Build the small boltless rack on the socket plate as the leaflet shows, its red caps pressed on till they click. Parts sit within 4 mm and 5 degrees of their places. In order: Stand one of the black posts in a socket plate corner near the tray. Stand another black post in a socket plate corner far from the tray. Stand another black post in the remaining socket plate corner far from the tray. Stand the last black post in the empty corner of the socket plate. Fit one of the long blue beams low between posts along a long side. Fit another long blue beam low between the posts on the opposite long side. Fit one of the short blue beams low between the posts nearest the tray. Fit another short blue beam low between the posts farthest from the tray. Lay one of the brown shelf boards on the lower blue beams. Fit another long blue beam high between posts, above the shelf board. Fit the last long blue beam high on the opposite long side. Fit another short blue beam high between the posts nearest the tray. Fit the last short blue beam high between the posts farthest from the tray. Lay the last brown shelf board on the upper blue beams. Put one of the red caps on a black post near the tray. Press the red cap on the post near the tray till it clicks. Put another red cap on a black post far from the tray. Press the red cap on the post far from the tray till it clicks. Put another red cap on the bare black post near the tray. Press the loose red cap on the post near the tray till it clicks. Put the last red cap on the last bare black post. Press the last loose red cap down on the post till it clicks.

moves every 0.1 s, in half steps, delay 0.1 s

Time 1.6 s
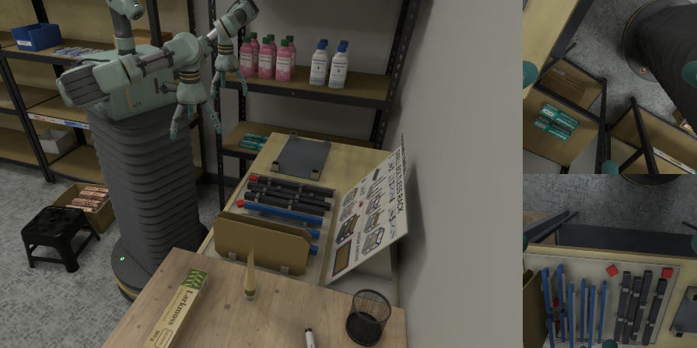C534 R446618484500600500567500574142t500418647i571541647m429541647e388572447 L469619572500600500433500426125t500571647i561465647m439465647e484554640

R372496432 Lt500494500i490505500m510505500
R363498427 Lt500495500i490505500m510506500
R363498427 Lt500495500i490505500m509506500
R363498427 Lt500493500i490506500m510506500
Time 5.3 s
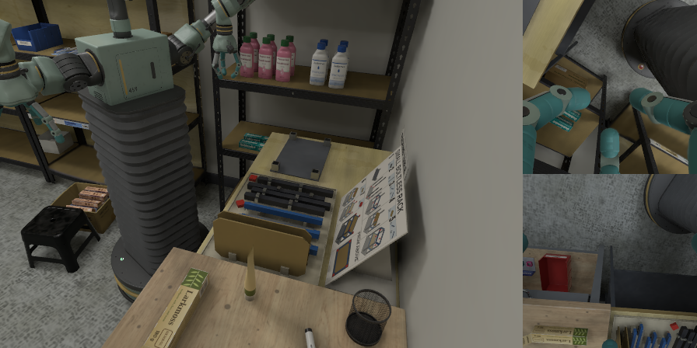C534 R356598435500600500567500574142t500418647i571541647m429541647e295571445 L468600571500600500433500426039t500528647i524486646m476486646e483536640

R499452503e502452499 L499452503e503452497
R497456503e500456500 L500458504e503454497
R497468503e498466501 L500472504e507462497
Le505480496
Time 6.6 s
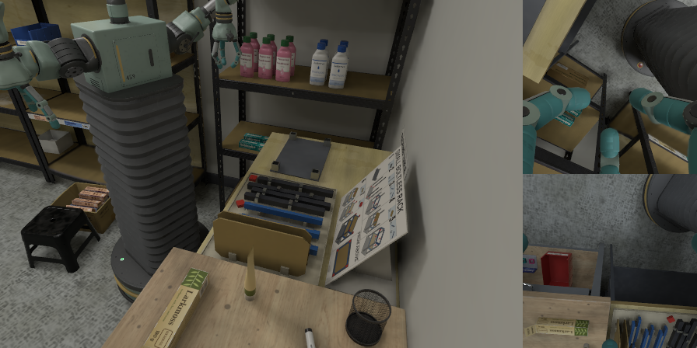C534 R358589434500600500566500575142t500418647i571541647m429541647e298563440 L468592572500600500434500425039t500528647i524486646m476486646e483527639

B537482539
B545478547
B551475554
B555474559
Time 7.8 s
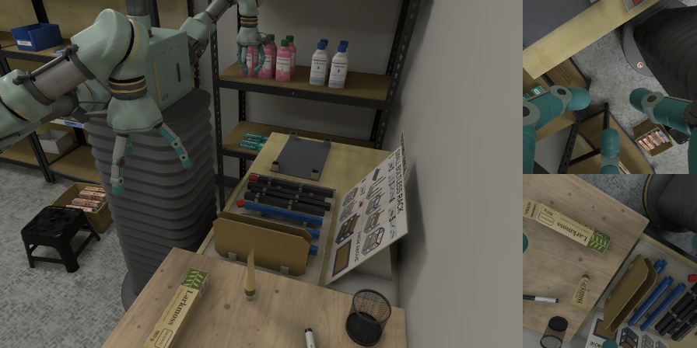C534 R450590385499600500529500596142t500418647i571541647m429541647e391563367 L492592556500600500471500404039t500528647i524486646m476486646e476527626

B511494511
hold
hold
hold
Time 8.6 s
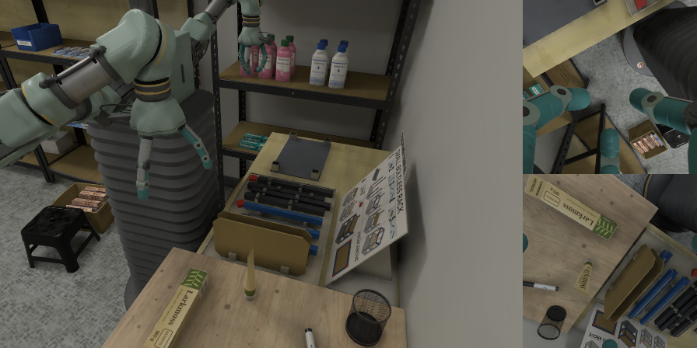C534 R456590384500600500526500597142t500418647i571541647m429541647e397563364 L493592556500600500474500403039t500528647i524486646m476486646e476527624

hold
hold
L495498504
hold
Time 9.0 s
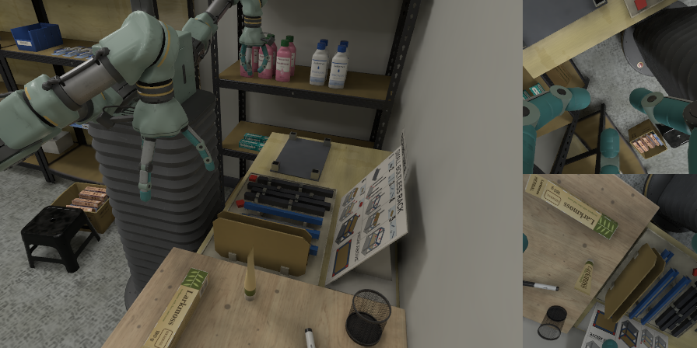C534 R456590384500600500526500597142t500418647i571541647m429541647e396563364 L493592556500600500474500403039t500528647i524486646m476486646e476527624

L502500505500498500500
L506500508497494499500
L507502516497490499500e489510514
L509504520495488498500e484512518
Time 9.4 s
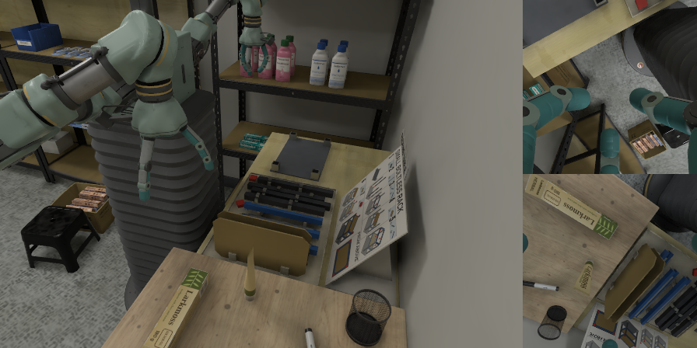C534 R456590384500600500526500597142t500418647i571541647m429541647e397563364 L494592557500600499476499403039t500528647i524486646m476486646e475528626

L510506526495486498500e481516521
L510508528493484499500e479522527
L513510534493480499500e478528529
L515514535491478500500e475534533
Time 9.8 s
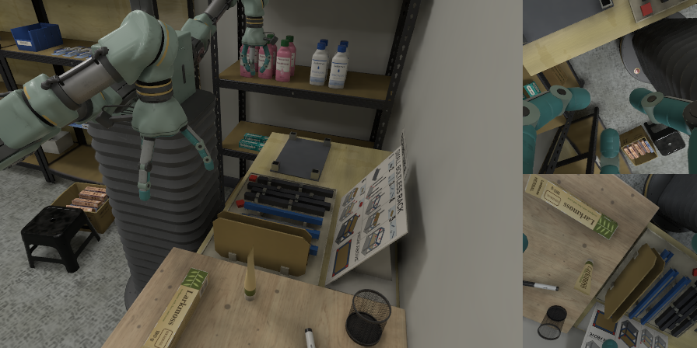C534 R456590384500600500526500597142t500418647i571541647m429541647e396563364 L496594561501600496485496401039t500528647i524486646m476486646e471532630

L518518536488476499500e474540536
L516522537488476499500e475548537
L514528537487476501500e475552537
L514534537486476502500e476560535
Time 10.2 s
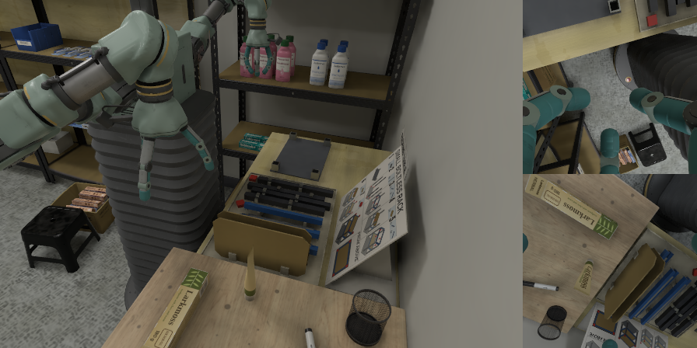C534 R456590384500600500526500597142t500418647i571541647m429541647e397563364 L500597567503599489499489401039t500528647i524486646m476486646e466541637

L515540533484476503500e479566531
R498498501 L515546528485478505500e483574531
L513552520485478505500e490578526
L513558514484480507500e493582523
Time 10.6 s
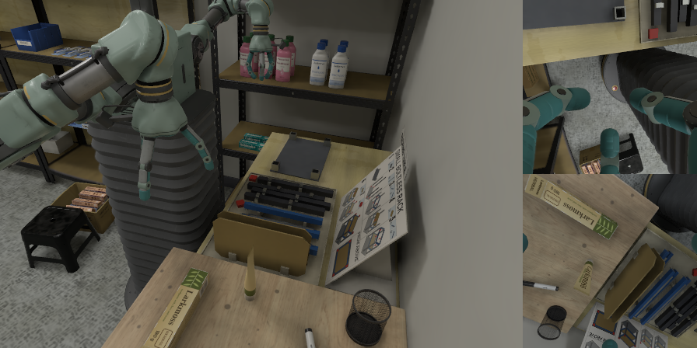C534 R456590384500600500526500597142t500418647i571541647m429541647e397563364 L503605572502598479514479403039t500528647i524486646m476486646e463554643

L512562503484482507500e499586518
L510566493483486510500e510592509
L510570483483490510500e521592502
Re503498501 L509572470484494509500e526594495
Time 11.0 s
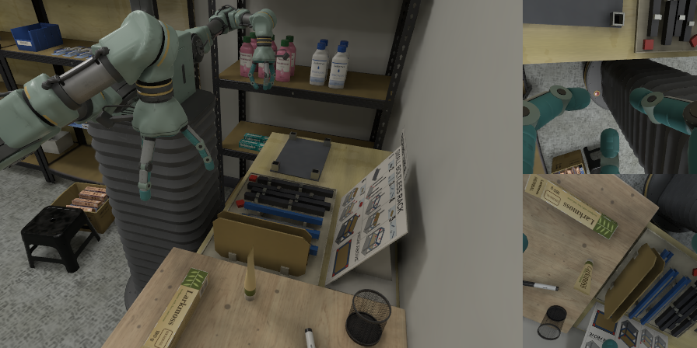C534 R456590384500600500526500597142t500418647i571541647m429541647e397563364 L506616572500595469526470408039t500528647i524486646m476486646e464571646

L508572459487496510500e537594486
L506570445487500510500e545592478
L504568435489504509500e553590468
L503566427491508509500e560584458
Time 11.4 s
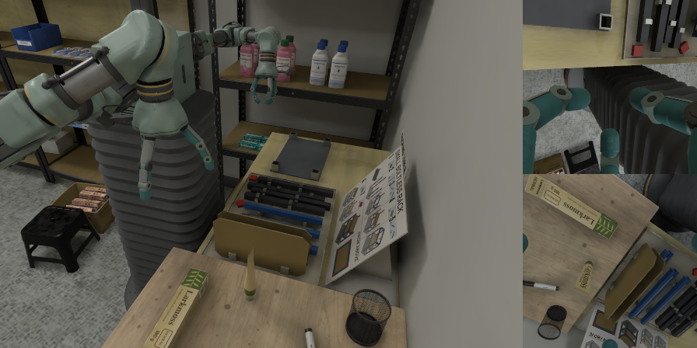C534 R456590384500600500526500597142t500418647i571541647m429541647e397563364 L507630564494592461529464412039t500528647i524486646m476486646e471587642

L500560421494512507500e566576451
L500556415496516506500e573562443
L496552412500518504500e577550437
L494546413503520501500e579538432
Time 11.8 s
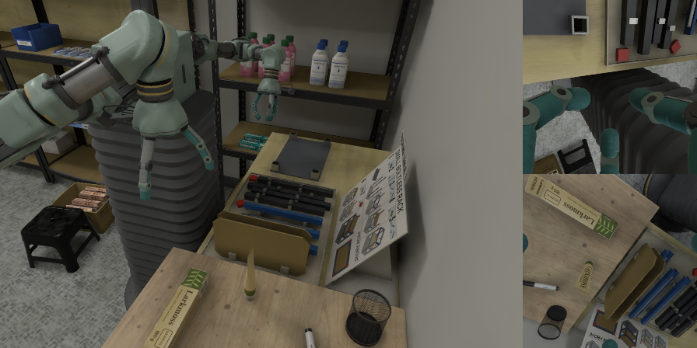C534 R456590384500600500526500597142t500418647i571541647m429541647e397563364 L508641549486590458524462411039t500528647i524486646m476486646e483599633

L491542416506522499500e580528428
L489538422507522497500e576518425
L489534426509522496500e573510424
L490530432512522493500e572498425
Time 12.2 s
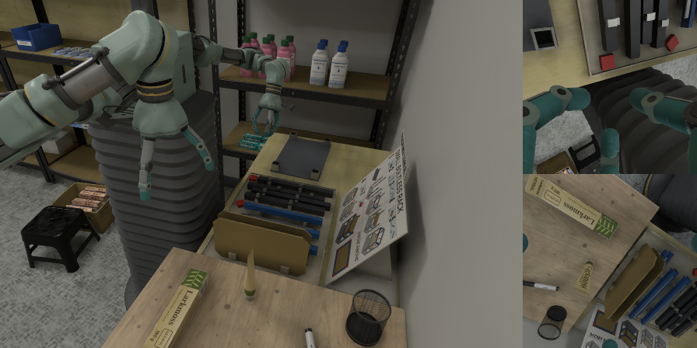C534 R456590384500600500526500597142t500418647i571541647m429541647e396563364 L506649534481591464512465407039t500528647i524486646m476486646e497603620

L491528440513524490500e569486424
L492526451514524487500e562480427
L495524459516522486500e556476429
L496522467516520486500e551472432
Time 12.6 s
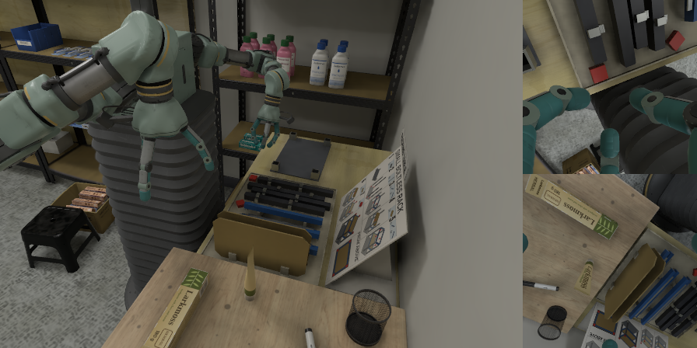C534 R456590384500600500526500597142t500418647i571541647m429541647e396563364 L505654524482595474496473404039t500528647i524486646m476486646e508600607

L501520473518520486500e547470433
L503516481516518486500e540464438
L507514486516516486500e535466441
L508510492515514485500e529466448
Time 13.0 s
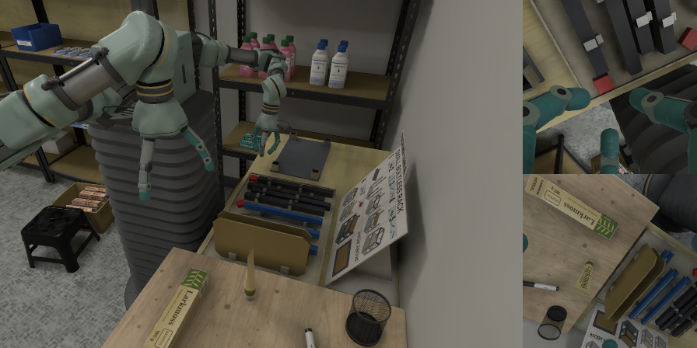C534 R456590384500600500526500597142t500418647i571541647m429541647e396563364 L506658519488598486483484403039t500528647i524486646m476486646e516594596

L509508496513514485500e524470455
L508506499512512488500e521468462
L509504500510510489500e516474467
L507504501509508491500e513478470
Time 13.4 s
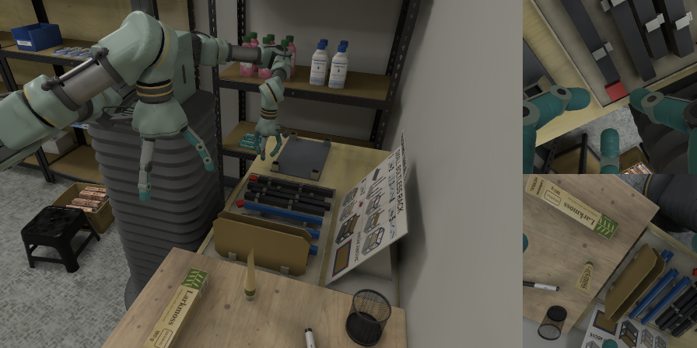C534 R456590384500600500526500597142t500418647i571541647m429541647e396563364 L508660518495600496474494404039t500528647i524486646m476486646e520588588

L505502502508506492500
L505500502
L502500504503502497500
hold
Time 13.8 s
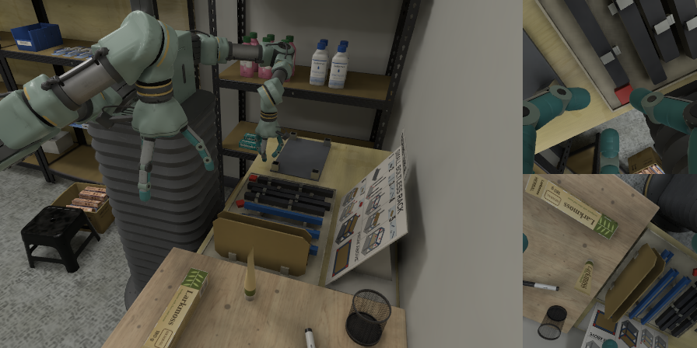C534 R456590383500600500526500597142t500418647i571541647m429541647e396563364 L510661518499600500470500404039t500528647i524486646m476486646e521586586

hold
hold
L499526503498502501500t500501500m499500500
L498556501
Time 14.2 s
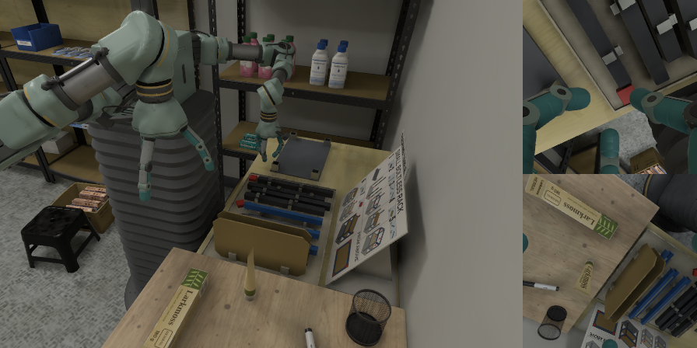C534 R456590384500600500526500597142t500418647i571541647m429541647e396563364 L510662518500600500470500405040t500528647i524486646m476486646e521587585

L497580499
L499576494499500498500
L500552496501498497500
hold
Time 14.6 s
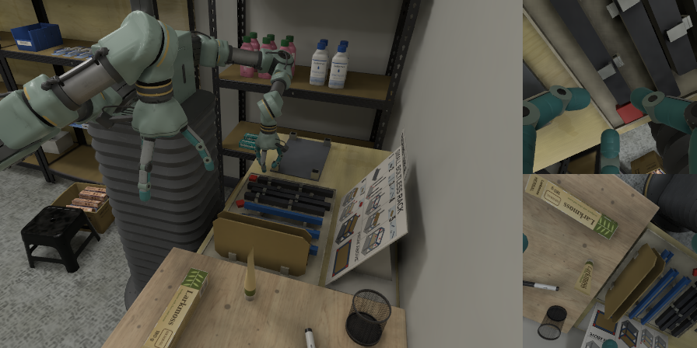C534 R456590384500600500526500597142t500418647i571541647m429541647e396563364 L510674517500600500469500405041t500529647i524486646m475486646e520594584

hold
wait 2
L499498503
hold
L501498502
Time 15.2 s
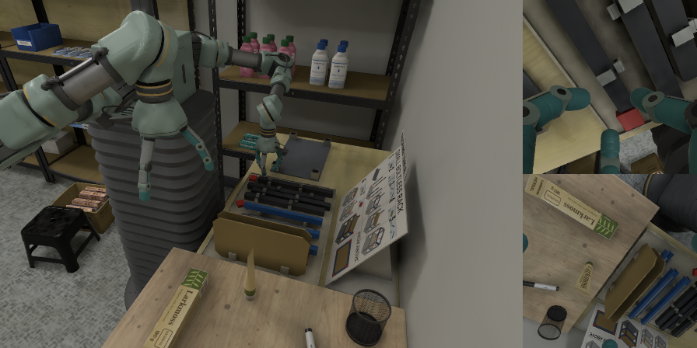C534 R456590384500600500526500597142t500418647i571541647m429541647e396563364 L510676517500600501470501405041t500529647i524486646m475486646e520596583

hold
hold
L499498503
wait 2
L499518503498500501500
L499536503
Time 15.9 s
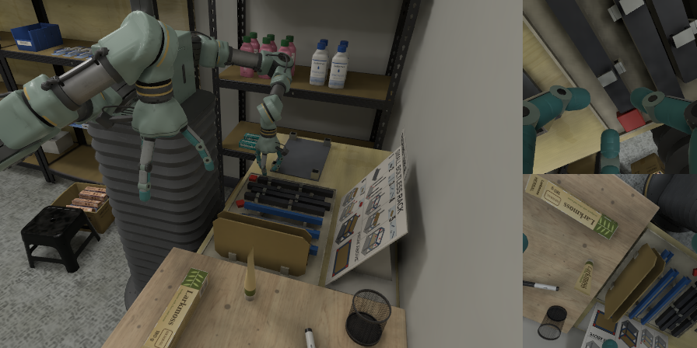C534 R456590384500600500526500597142t500418647i571541647m429541647e396563364 L510676517500600500470501405041t500529647i524486646m475486646e520596583

L497550503
L497550503
L497548503
L499544503
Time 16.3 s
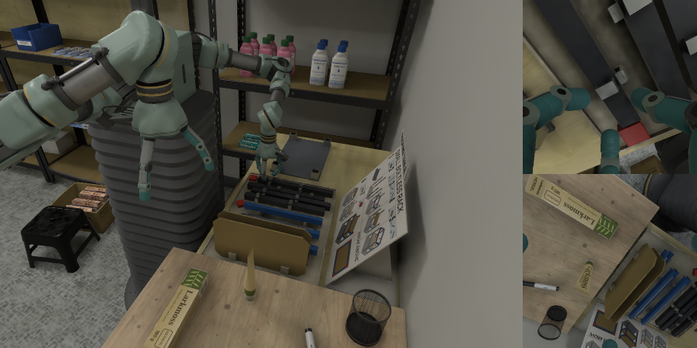C534 R456590384500600500526500597142t500418647i571541647m429541647e396563364 L510685517500600500470500405041t500529647i524486646m475486646e519602582

L498528501
L498512501
hold
Lt500492500i494504500m507504500
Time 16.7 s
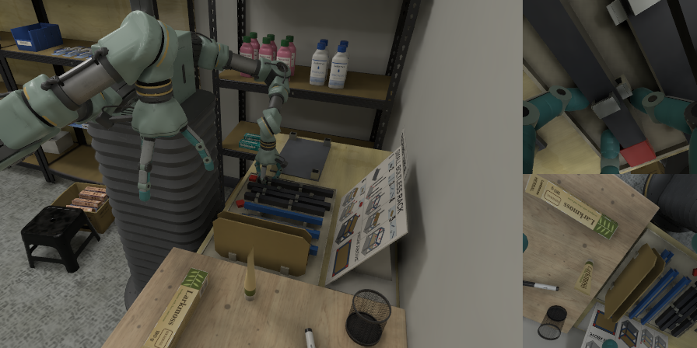C534 R456590384500600500526500597142t500418647i571541647m429541647e396563364 L510689517500600500470500405041t500529646i524486646m475486646e518604582

Lt500497499i496503499m504502499
Lt500488496i485509494m515509494
Lt500481491i477513487m525515487
Lt500480491i477514486m524514486
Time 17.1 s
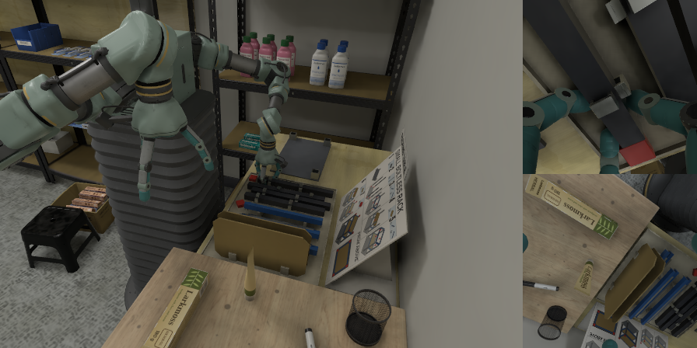C534 R456590384500600500526500597142t500418647i571541647m429541647e396563364 L510690517500600500470500405026t500524645i516489644m483489644e518605582

L500500504t500479491i485513491m515512492
Lt500480491i495513495m505512496
Li496514496m503512497
Lt500479491i497515495m503513496
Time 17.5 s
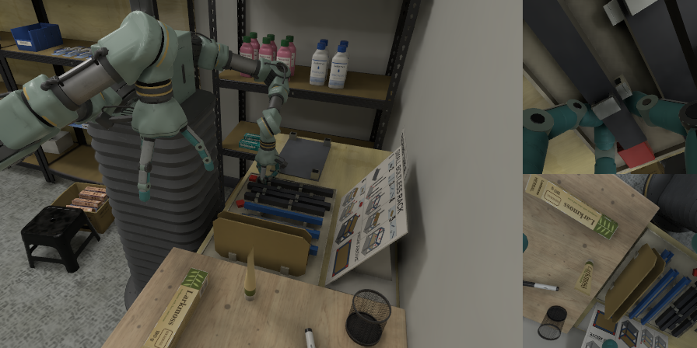C534 R456590384500600500526500597142t500418647i571541647m429541647e396563364 L510690517500600499470499405014t500523645i506491641m493491641e518605582

hold
L502486504t500479490i498516494m503514495
L503458503
L509426500498500496500t500477489i499516495m502514496
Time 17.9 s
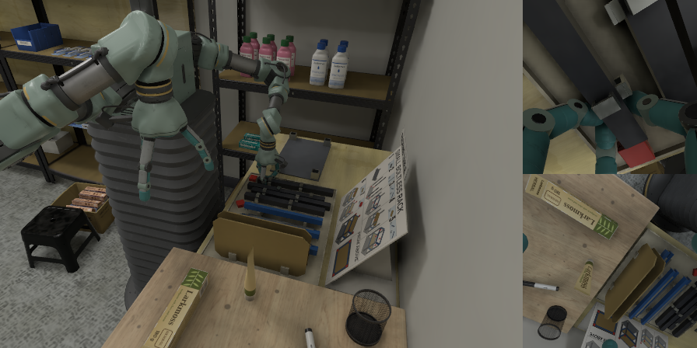C534 R456590384500600500526500597142t500418647i571541647m429541647e396563364 L510689517500600500470499405014t500524646i506491641m493492641e518603582

L514400498496500491500
L520390496495500485500i500517495m500514496
L527388492494500481500
L536392488493500479500i500517494m498514496
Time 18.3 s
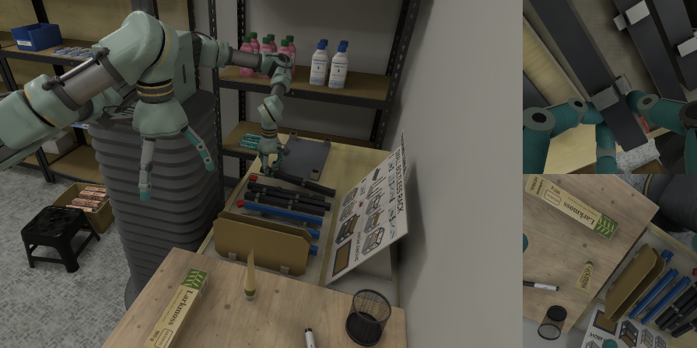C534 R456590384500600500526500597142t500418647i571541647m429541647e396563364 L513672516506600497470499405014t500524646i508492642m493492641e521592584

L543398488493500479500
L551402486495500478500t500476488i500517494m497514497
L557406486495500478500t500478490i487510490m511510492
L564410482493500479500
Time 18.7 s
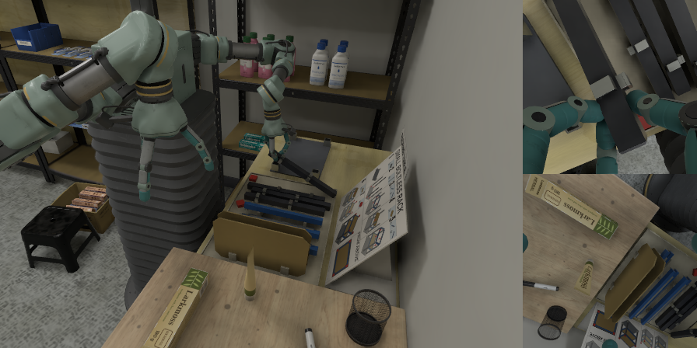C534 R456590384500600500526500597142t500418647i571541647m429541647e396563364 L520656514517598494470499405015t500524646i509492642m493492641e522583585

L570416480493500479500
L576424479493500479500
L583432476492500477500i490513491m508512493
L589438474492500477500
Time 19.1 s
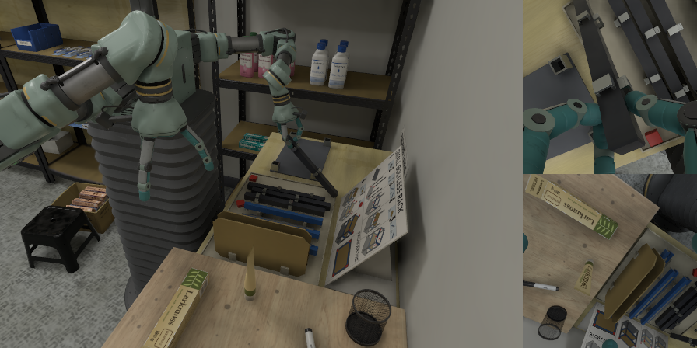C534 R456590384500600500526500597142t500418647i571541647m429541647e396563364 L533641510529595490470499405014t500523646i507491642m495490640e522573585

L593448472494498476500
L579444480498482486500m507513493
L553434492504452498500
L527422506505420511500
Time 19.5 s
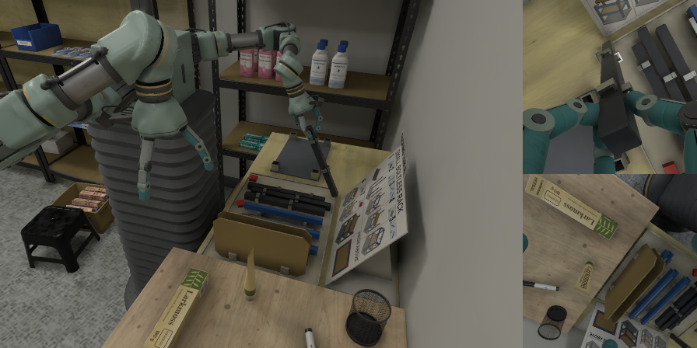C534 R456590384500600500526500597142t500418647i571541647m429541647e396563364 L550629505541591489475500403014t500523646i507491642m495491640e523565580

L507420516505402517500i491514491m508511493
L499428527503392523500
L498438536500390524500
L502448543495390524500i489512491
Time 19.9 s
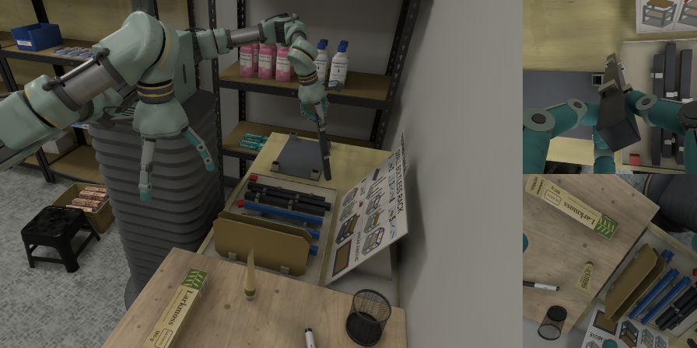C534 R456590383500600500526500597142t500418647i571541647m429541647e396563364 L552616508529595514534503406014t500523646i507491642m495491640e523555569

L504456549491390524500
L503464551486392524500
L502470554483390521500
L502476558481392517500
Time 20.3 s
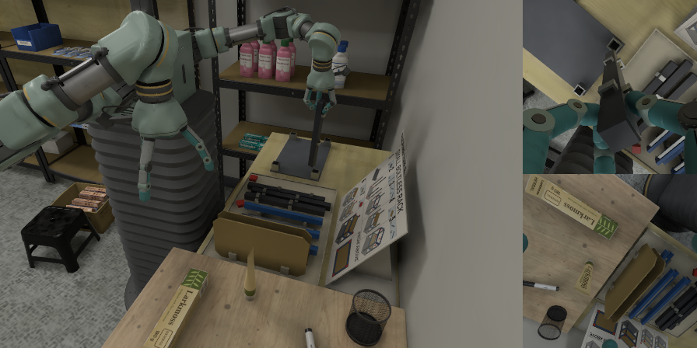C534 R456590384500600500526500597142t500418647i571541647m429541647e396563364 L552610515505598519581507441014t500523646i507491642m495491640e522554570

L499482562480390513500
L496488565477390508500
L494494566476390504500
L493502569476390500500e475574603
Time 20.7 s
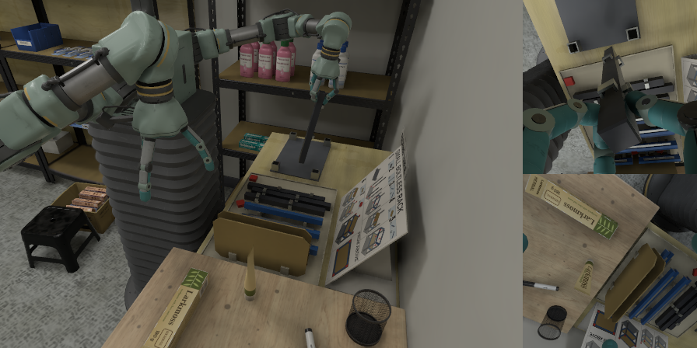C534 R456590384500600500526500597142t500418647i571541647m429541647e396563364 L552607526488599500599512512014t500523646i507491642m495491640e520562587

L492508567474390496500
L492516565476392491500
L491522559478394486500
L491526548482404484500
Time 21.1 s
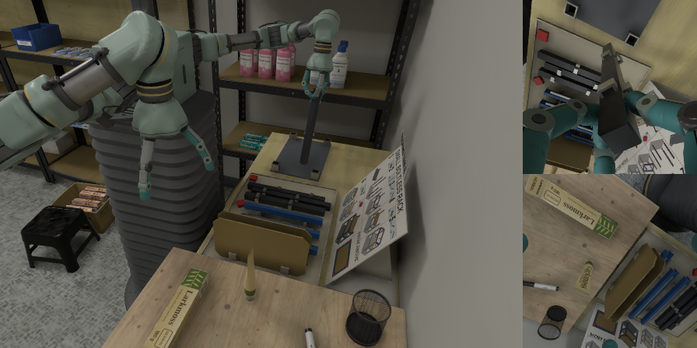C534 R456590384500600500526500597142t500418647i571541647m429541647e396563364 L551609537498598479571516569014t500523646i507491642m495491640e513576606

L490526533485422487500
L494520516490448491500
L496510506
hold
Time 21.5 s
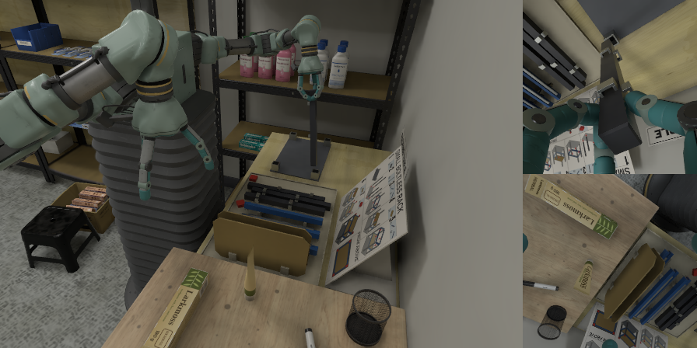C534 R456590384500600500526500597142t500418647i571541647m429541647e396563364 L551614543517595474536518592014t500523646i507491642m495491640e507584614

hold
L498496501499500498500
hold
L496496502
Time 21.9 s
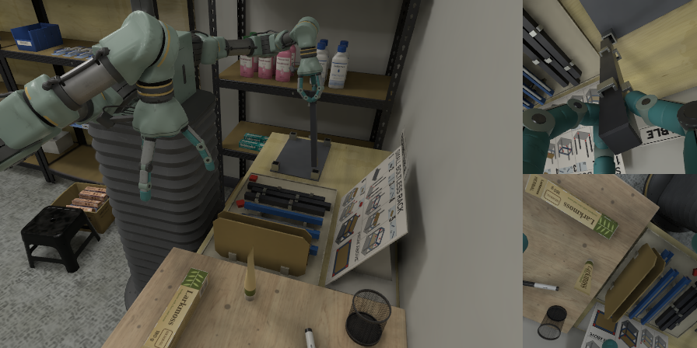C534 R456590384500600500526500597142t500418647i571541647m429541647e396563364 L551614542517595474534519592014t500523646i507491642m495491640e507584614

hold
L501504497500500500500
L509516491
L513524490
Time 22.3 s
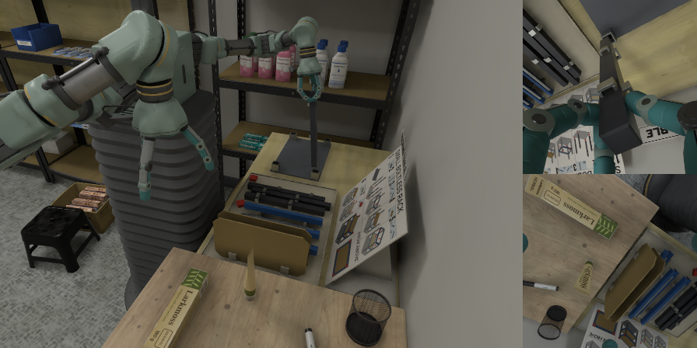C534 R456590384500600500526500597142t500418647i571541647m429541647e396563364 L551614542518595474534518592014t500523646i507491642m495491640e507584613

L508520494
L502512499
L497506503
L494504507
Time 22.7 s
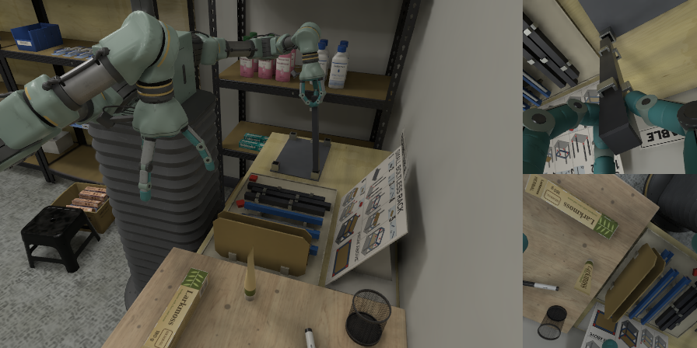C534 R456590384500600500526500597142t500418647i571541647m429541647e396563364 L553618541518595475534518592014t500523646i507491642m495491640e508586612

L492500512
L489500516
L489498520
L492498512503498501500
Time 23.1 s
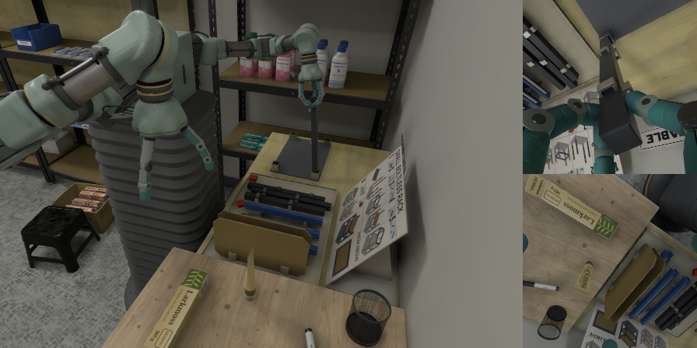C534 R456590384500600500526500597142t500418647i571541647m429541647e396563364 L552619543518595475534518592014t500523646i507491642m495491640e506587615

L500496496505498502500
L507496477511500504500
L512498464516500506500
L515498456521500508500
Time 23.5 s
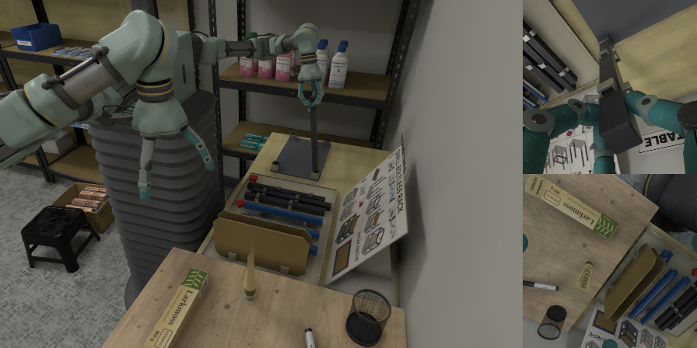C534 R456590384500600500526500597142t500418647i571541647m429541647e396563364 L553620541516596478533515593014t500523646i506491642m495491640e510585610

L518500451523500507500
L520500445523500507500
L520502445521500508500
L519506450518500507500
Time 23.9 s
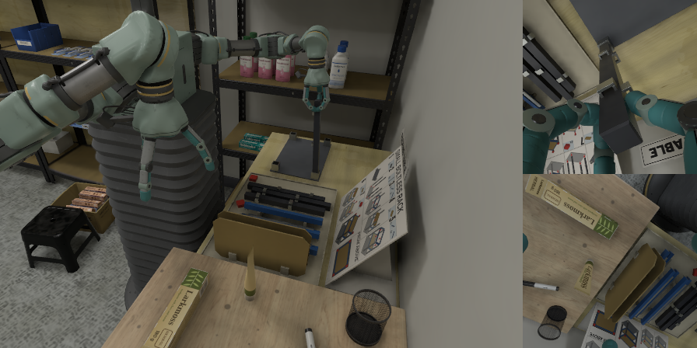C534 R456590384500600500526500597142t500418647i571541647m429541647e396563364 L556620533511599492533504594014t500523646i506491642m495491640e518579595

L514512459513500505500
L511518471510500502500
L504520485
L501516497
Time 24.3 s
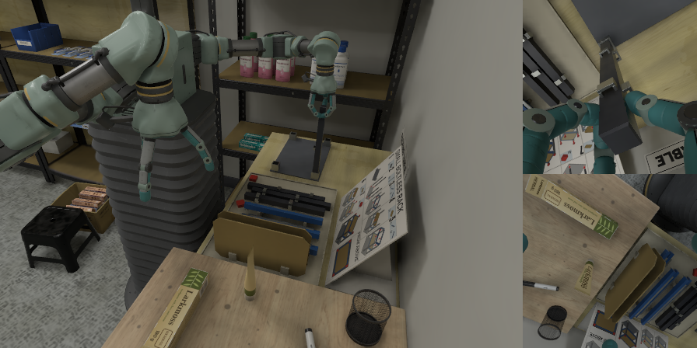C534 R456590383500600500526500597142t500418647i571541647m429541647e396563364 L559623525507600500533497594014t500523646i506491642m495491640e522578586

hold
L497500503497500499500
hold
hold
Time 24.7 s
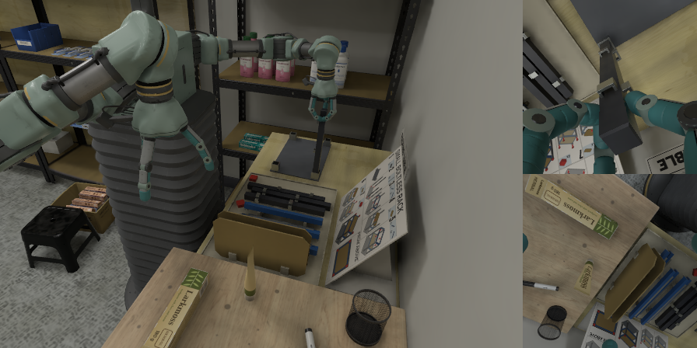C534 R456590384500600500526500597142t500418647i571541647m429541647e396563364 L559625525507600500533497594014t500523646i506491641m495491640e522579586

hold
L499500503t500489496i495506496m504506497
L499502503t500501500i499500500m501500500
Lt500502500i501499500m499499500
Lt500502500i502499500m498499500
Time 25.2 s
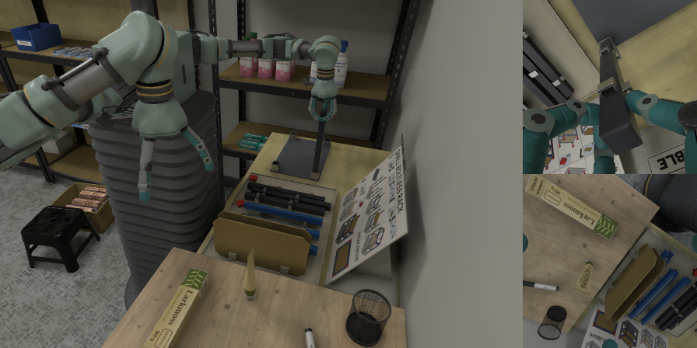C534 R456590384500600500526500597142t500418647i571541647m429541647e396563364 L559625525508600500533497594016t500525646i507490642m495490641e522579586

Lt500503500i503498500m497498500
Lt500504500i508497502m491497502
Lt500505500i512497503m488497504
Li512498503m487498504
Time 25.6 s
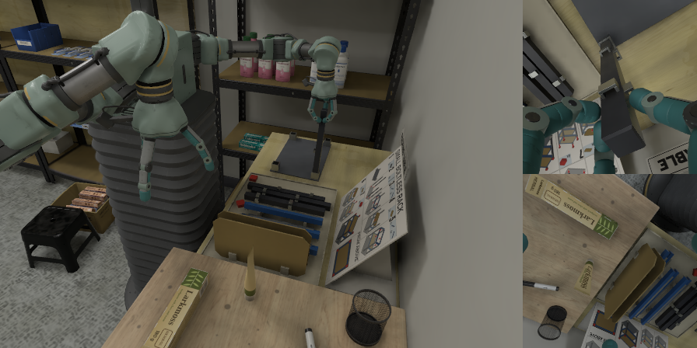C534 R456590384500600500526500597142t500418647i571541647m429541647e396563364 L559626525507600500533498594028t500529646i514487644m487487642e522580586

Li509498503m490499504
Lt500499500i506499502m493499502
L497498503t500497500
hold
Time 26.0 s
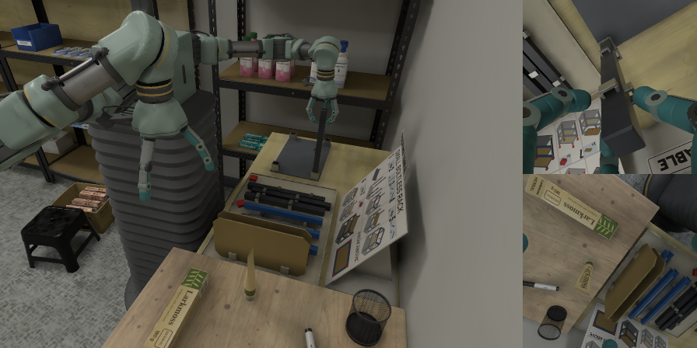C534 R456590384500600500526500597142t500418647i571541647m429541647e396563364 L559625525507600500533498594040t500530646i523486646m477486646e522580586

hold
hold
L497470503
L497442503t500497500i498501500m502502500
L500412500t500495499i494504498m505504498
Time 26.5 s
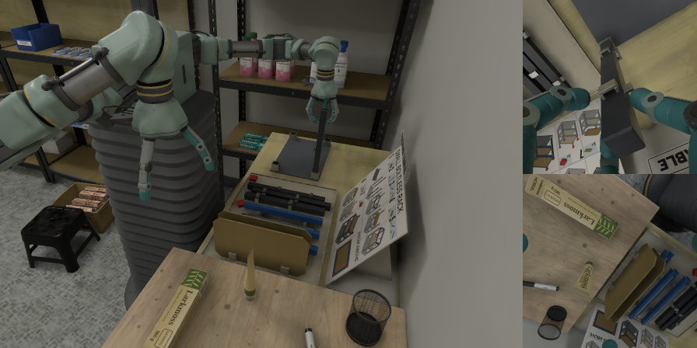C534 R456590384500600500526500597142t500418647i571541647m429541647e396563364 L559623525507600500533498594040t500528646i524486646m476486646e522577586

L503412492500502500500t500488496i485509494m515509494
L522448462501506502500t500498499i497502499m503501499
L538502428499510503500t500503501i504498502m497498502
L542560407500510504500
